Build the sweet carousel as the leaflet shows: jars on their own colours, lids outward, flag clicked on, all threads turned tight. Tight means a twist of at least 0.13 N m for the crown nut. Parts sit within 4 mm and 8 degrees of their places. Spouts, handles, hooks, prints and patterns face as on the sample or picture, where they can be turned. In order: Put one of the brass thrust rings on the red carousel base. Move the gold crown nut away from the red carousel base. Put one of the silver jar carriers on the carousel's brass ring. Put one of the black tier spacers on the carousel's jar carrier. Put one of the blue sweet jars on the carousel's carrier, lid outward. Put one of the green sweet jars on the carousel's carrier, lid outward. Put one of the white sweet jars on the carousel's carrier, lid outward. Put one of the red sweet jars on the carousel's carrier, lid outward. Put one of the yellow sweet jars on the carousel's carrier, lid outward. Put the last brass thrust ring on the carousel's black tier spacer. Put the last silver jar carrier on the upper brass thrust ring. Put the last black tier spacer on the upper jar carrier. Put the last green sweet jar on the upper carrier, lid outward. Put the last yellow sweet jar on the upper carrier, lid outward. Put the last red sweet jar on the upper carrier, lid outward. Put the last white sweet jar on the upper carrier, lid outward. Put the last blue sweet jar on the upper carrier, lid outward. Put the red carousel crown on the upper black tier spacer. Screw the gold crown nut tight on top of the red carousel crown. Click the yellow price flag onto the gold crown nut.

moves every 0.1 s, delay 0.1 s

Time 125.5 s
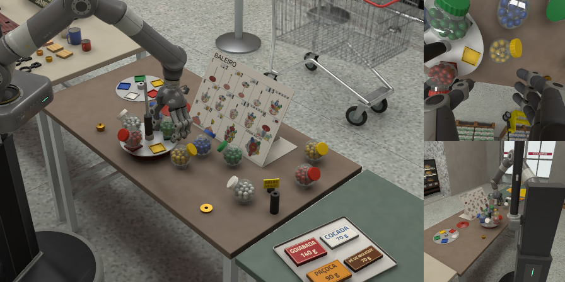C535 R458833734487598483573497432087t500444676i530555678m500554678r470554678e395700725

R519511505499530501500
R519511504499530501500
R517510504500528502500
R515509503500524501500
R511507501500517500500
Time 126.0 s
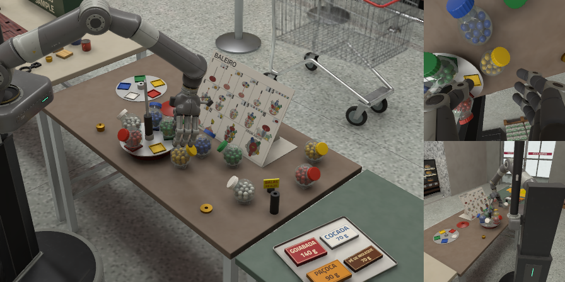C535 R468839737476597492523497403087t500444676i530555678m500554678r470554678e404716727

R506504501501510500500
R503501501501505500500
R501500500
hold
hold
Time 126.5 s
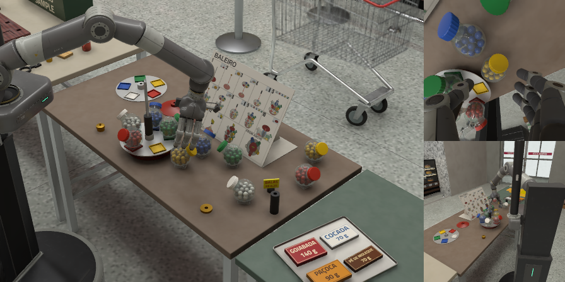C535 R471841738474597497504498400087t500444676i530555678m500554678r470554678e407721727

hold
R500505500
R500512500
R500523500500501500500e506515498
R500532500e508522498
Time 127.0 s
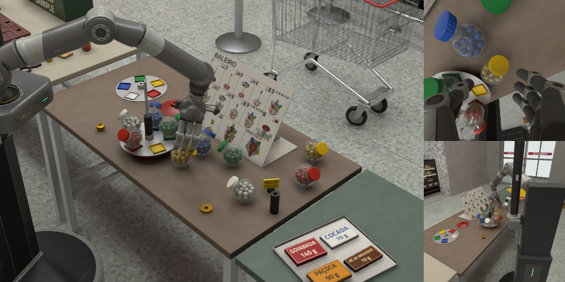C535 R471845738474597497504498400087t500444676i530555678m500554678r470554678e407723727

R501536500e508526500
R500534500e507524500
R500524500
R500514500
R500506500
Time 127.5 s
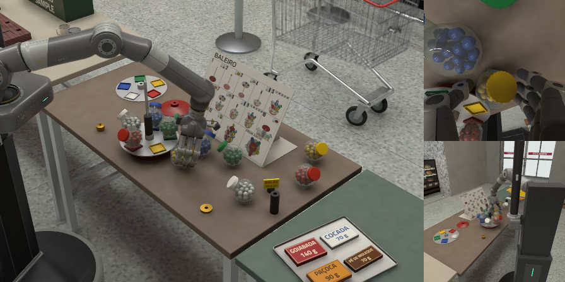C535 R471861738474596497504498400087t500444676i530555678m500554678r470554678e411735726

hold
hold
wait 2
R500500500t500509500i500492500m500491500r500492500
Rt500512500i500488500m500488500r500488500
Rt500512500i500488500m500488500r500488500
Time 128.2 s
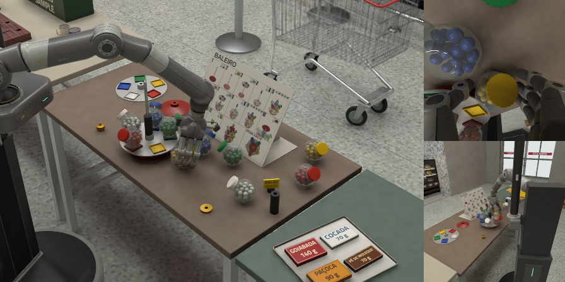C535 R471862738474597497504498400079t500448676i530551678m500550678r470550678e411736726

Rt500501500i500499500m500499500r500499500
Rt500506500i500499500m500498500r500498500
Rt500516497i500495499m500492499r500493499
Rt500525495i500489498m500487498r500488498
Rm500486498r500487498
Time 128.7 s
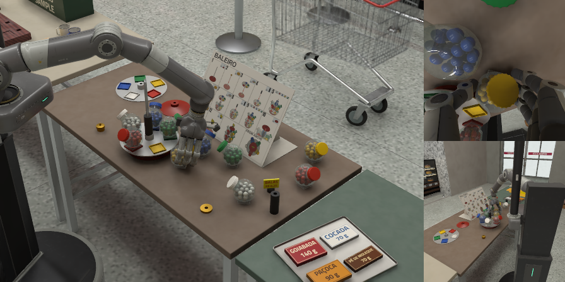C535 R471862738474597497504498400067t500455676i530541678m500546678r470545678e411736726

R500497499t500525495i500491499m500482498r500483498
R500492499t500524494m500481497r500482497
R500483500i500496500
R500475500m500480497r500481497
R499474500
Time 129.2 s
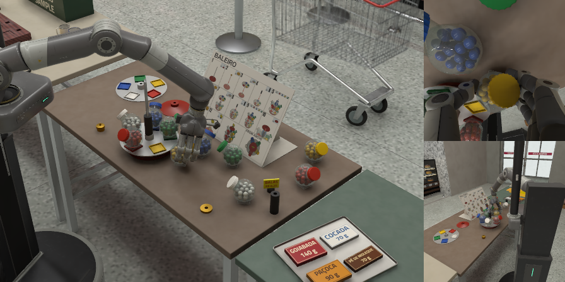C535 R471856738475597497504498400066t500457676i530530676m500546678r470546678e410731726

R500480500
R496483501499504501500
R490481503500511501500
R487479505500514500500
R486482504500514500500
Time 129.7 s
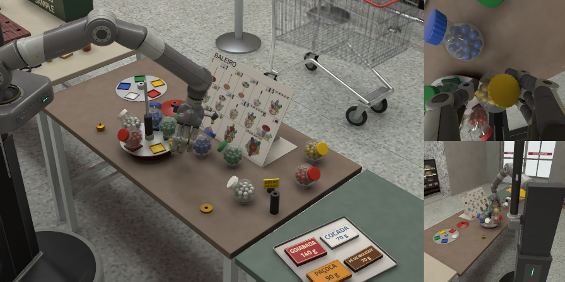C535 R468846739474597500490498401066t500457676i530530676m500546678r470546678e407721726

R487487504500513500500
R488490503500512501500
R485490505500515501500
R479489507500521500500
R474491508500526500500
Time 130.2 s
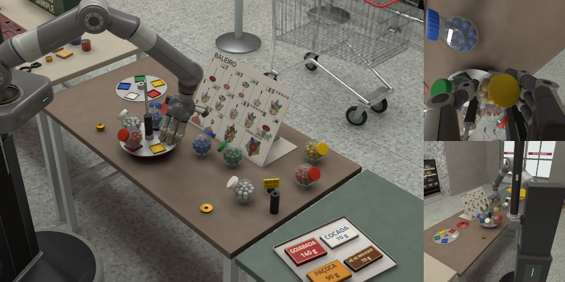C535 R459840742476597508460498408066t500457676i530530676m500546678r470546678e401709726

R472496508501528500500
R474502507501526500500e488481496
R479507506500521501500e493490498
R486510504500514501500
R494511502500506500500
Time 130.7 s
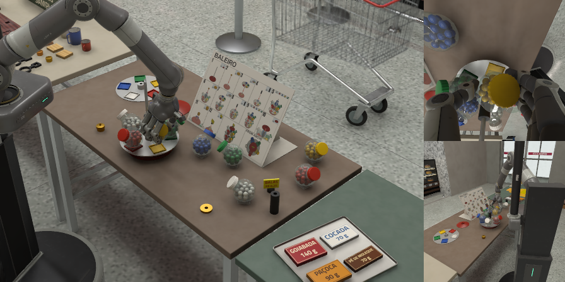C535 R447843746482597518425498434066t500457676i530530676m500546678r470546678e396701725

R498509500
hold
R500499500500500500500
hold
hold
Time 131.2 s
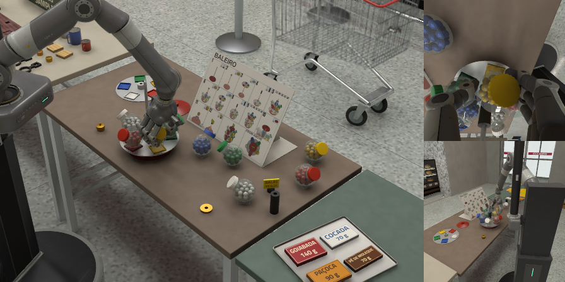C535 R447846746482597518424498435066t500457676i530530676m500546678r470546678e397702726

hold
R501502499500499501500
R501506500
R501509500499499501500
R500509500
R500507500
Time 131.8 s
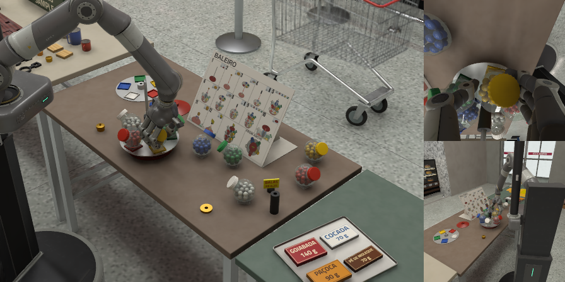C535 R447849746481597517425497434066t500457676i530530676m500546678r470546678e399706726

R500504499
hold
hold
hold
hold
hold
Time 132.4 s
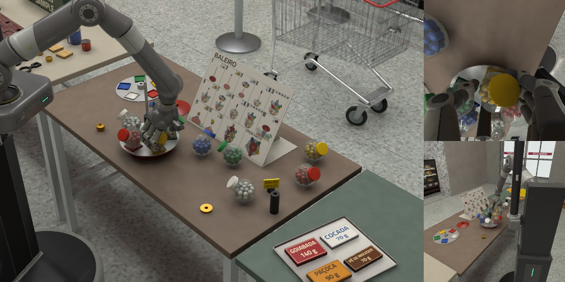C535 R447851746481597517425497434066t500457676i530530676m500546678r470546678e399707726

R499500500t500512498m500490499r500490499
Rt500501500m500499500r500499500
Rt500499500i500502500m500501500r500501500
Rt500498500i500503500m500503500r500503500
Rt500497500i500505500m500504500r500504500
Rt500492500i500513501m500508500r500508500
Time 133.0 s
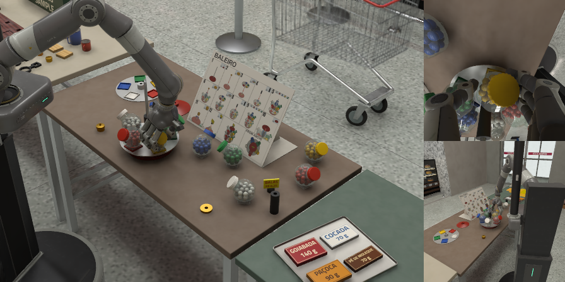C535 R447851746481597517425497434070t500454676i530531676m500548678r470548678e399707726

Rt500489500i500519502r500508500
Rt500492500i500516502m500503500r500503500
Rt500496500i500510501m500499500r500499500
hold
hold
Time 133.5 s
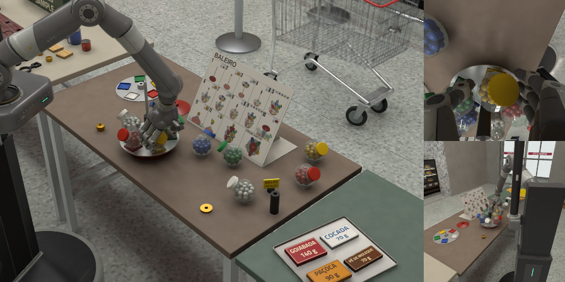C535 R447851746481597517425497434086t500445676i530552678m500554678r470554679e399707726

hold
R500496500
R500491500
R500483500
R500476500
R500472500
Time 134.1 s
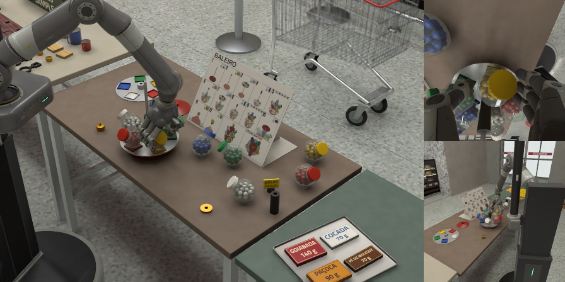C535 R447846746481597517425497434086t500445676i530552678m500554679r470554679e396702727

R500473500
R500481500
R500489500
R500495500
hold
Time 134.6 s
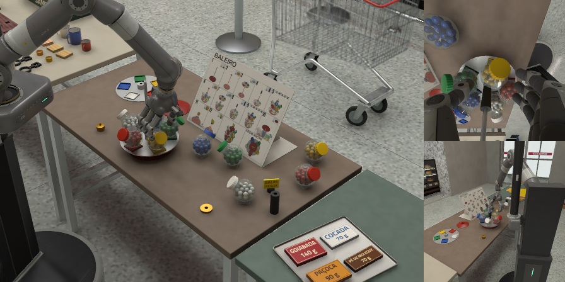C535 R447835746481597517425497434086t500445676i530552678m500554679r470554679e393697727

hold
Ri500501500
Rt500494502i500512501m500505501r500511501
Rt500482503i500528499m500517502r500528499
Rt500473502i500551490m500529501r500555487
Rt500471499i500556480m500529499r500548486
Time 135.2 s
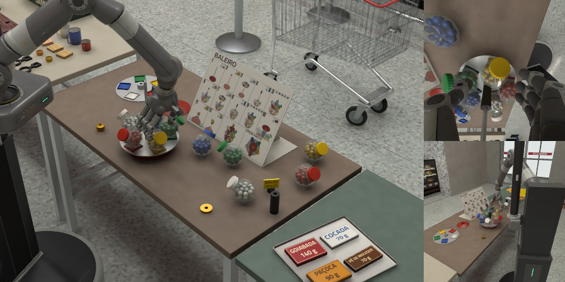C535 R447835746481597517425497434099t500438678i530565680m500560680r470566680e393697727

Rt500481498i500535485m500519497r500537483
Rt500490498i500517489r500519487
Rt500494498i500509493m500503499r500511491
hold
R500500499t500502499m500496500
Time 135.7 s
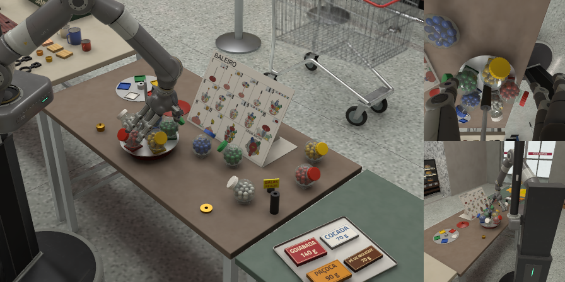C535 R447835746481597517425497434152t500409676i530622659m500590678r470623658e393697727

R502501496500498500500t500511500m500488500
R505503491499495499500t500511500m500488500
R510506484499490499500t500510499m500489499
R516508476498486498500t500508499m500489499
R521512467498481497500t500507500m500489500
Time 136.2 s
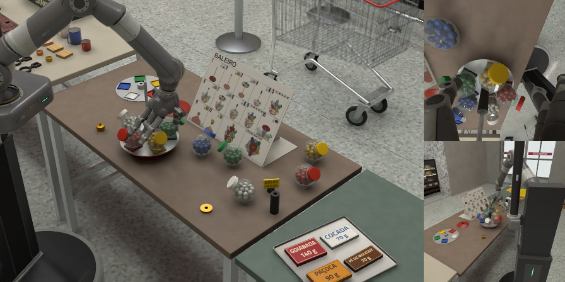C535 R449836742480597514431497428133t500420676i530624657m500576678r470625657e394699725

R524514460498477497500t500506500m500488500
R525516457497476497500t500507499m500487500e514520482
R526516456497475496500t500508499m500488500
R526516455498475495500t500508499m500488500
R526516456499475495500t500509500m500488498
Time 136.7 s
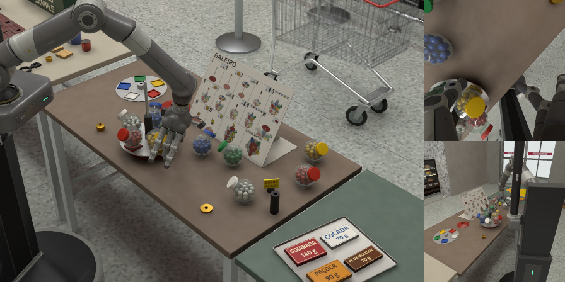C535 R464845717483599501473496404100t500432676i530624657m500556678r470625657e403712715

R526516456499474495500t500509500m500488493
R527516455499474495500t500510500m500488487
R526516455500475495500t500510500m500494492
R526516455501475495500t500510500m500496492
R526515456501475494500t500510497m500497495
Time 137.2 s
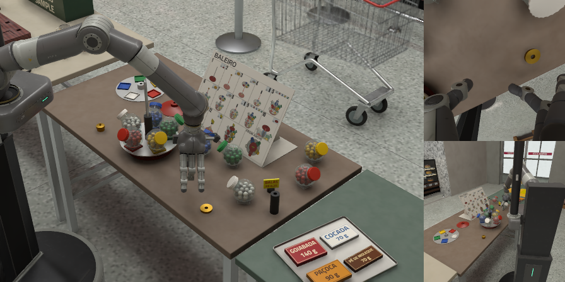C535 R479854693493600494522496402070t500445676i530624657m500538667r470625657e407725701

R524515458501477494500t500512490
R521513464501480496500t500512486
R517510471501484497500t500510492m500497498r500499501
R512506480501489497500t500507501i500496504m500489496r500495504
R507503489500494498500t500499501i500501499m500501500r500499500
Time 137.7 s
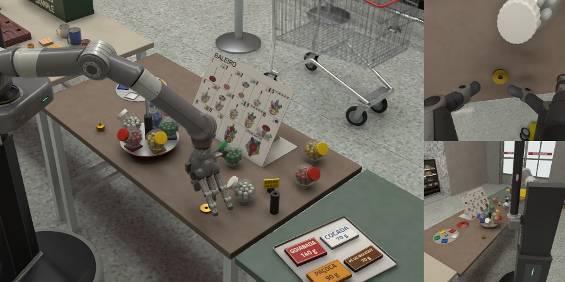C535 R490861674501600495555496417050t500461664i530624657m500535662r470625657e408737690

R503501495500497499500t500500495i500501499m500503501r500501499
Rt500499495m500506502
hold
Rt500499498
Rt500500499
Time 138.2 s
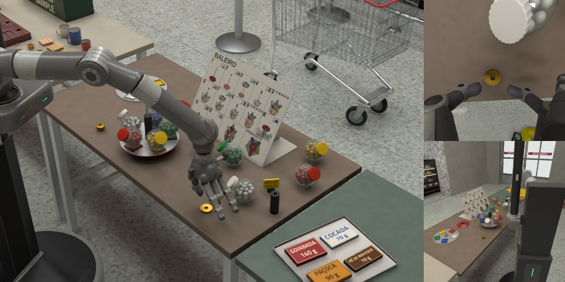C535 R492862671503600496560495420049t500463660i530624657m500535662r470624657e408739687

hold
hold
R500504501
R500509501
R500514501
R500515501
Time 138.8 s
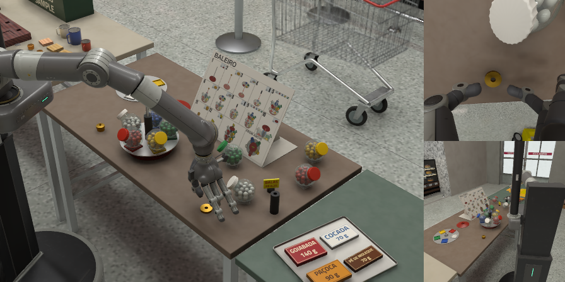C535 R492865671503600496560495420049t500463659i530625657m500535662r470624657e408741688

R500513501
R500512500
R500512500
R500512500
R500510500
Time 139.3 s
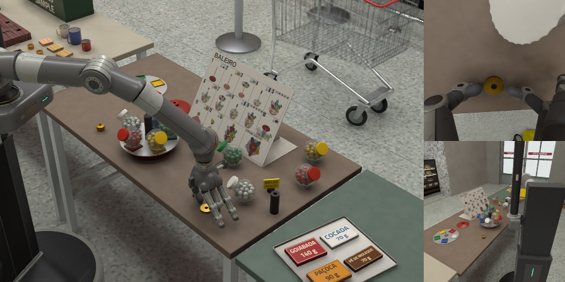C535 R492872671502600496560495420049t500463659i530625657m500535662r470624657e409747688

R500507500
hold
R500502500t500499501
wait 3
R500503500
R500505500
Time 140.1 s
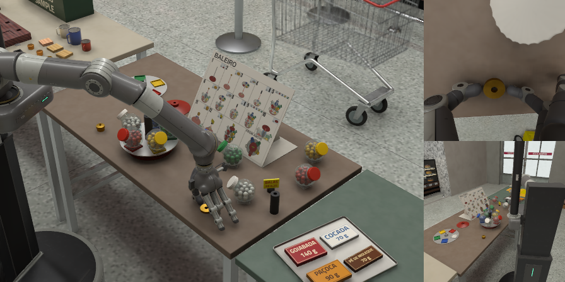C535 R492874671503600496560496420049t500463658i530625657m500535662r470624657e410750688

Rt500498502
hold
hold
Rt500504500m500495498
Rt500505500
Rm500496499
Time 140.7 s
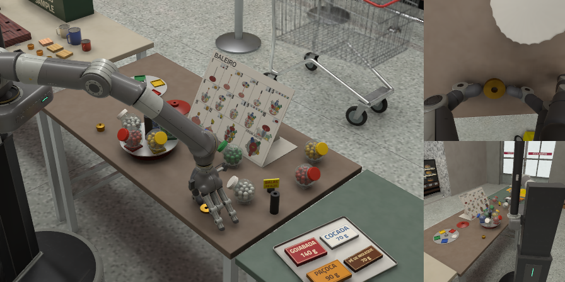C535 R492875671502600497560496420046t500464658i530625657m500533661r470624657e409750688

Rm500495500
Rt500506500m500499500
Rt500502501m500501500
Rt500503499i500498501m500496498r500499501
Rt500504499i500493506m500490496r500493506
Rt500506498i500493506m500486495
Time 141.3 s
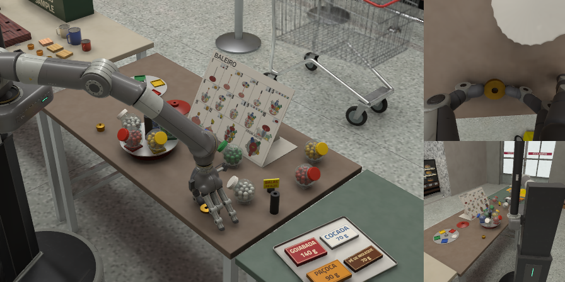C535 R492875672503600497560496420038t500469657i530622659m500530660r470623659e410751688

Ri500492506m500488496r500492506
R500500499t500507499i500492506r500492506
R500496499i500492506r500492506
R500490499t500507498i500492505r500492505
R500485500t500508497i500492505m500489496r500492505
